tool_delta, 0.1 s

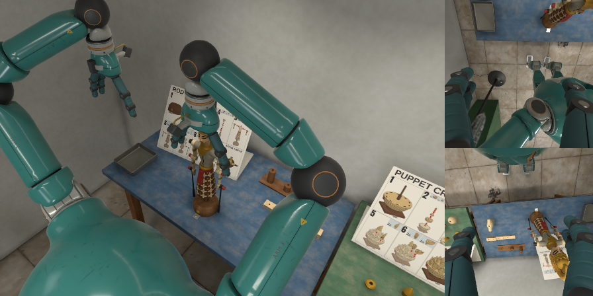R -29 490 494, 0 100 0, -79 0 62, 126, tips 0 -75 146, 12 74 147, -12 74 147. L -274 481 683, 0 100 0, 79 0 -62, 126, tips 0 75 145, 12 -74 147, -12 -74 147. Base. Camera 991, 3 69 73, 100 -4 0

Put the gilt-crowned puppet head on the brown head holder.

R499499500 L501501500 B502523505
